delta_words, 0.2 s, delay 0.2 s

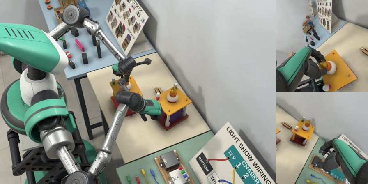R 49 982 680, 0 100 0, 92 0 40, 25, tips 14 27 125, 24 67 125, 6 67 125, -10 41 66, -21 39 59. L -65 1046 956, 0 100 0, 33 0 -94, 19, tips 15 -29 124, 24 -63 126, 6 -62 125, -10 -40 65, -22 -39 59. Base. Camera 1265, 0 77 64, 100 0 0

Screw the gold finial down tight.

R right 0 close 1t500500500i500500500m500500500r500500499l500500500 L right 0 cw 47 close 17t502481494i498513496m500506497r500500496l502500496 B500500500
